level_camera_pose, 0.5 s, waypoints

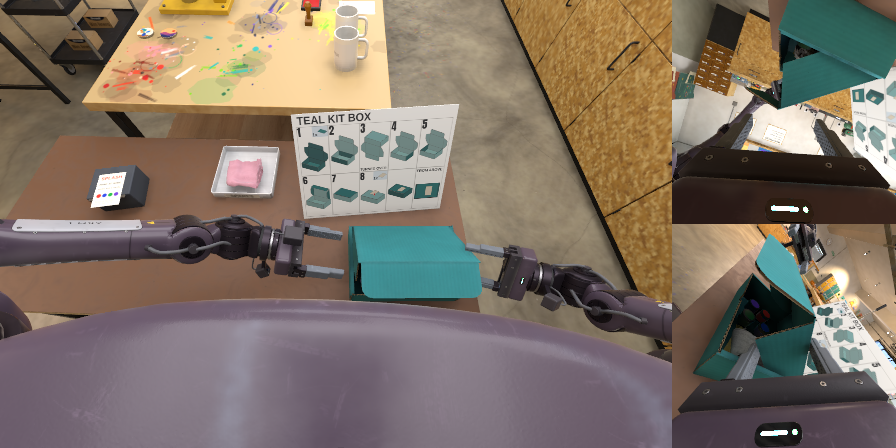R 304 605 204, -91 25 33, 0 -81 59, 70. L 1 533 200, 97 24 -6, -1 29 96, 88. Base. Camera 740, 0 89 45, 100 0 0
R576651301409525533500419559070 L500633300597524494499529596088 B500500500

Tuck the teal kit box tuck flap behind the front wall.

R576651301409524533500419559063 L531625298578562494499511599088
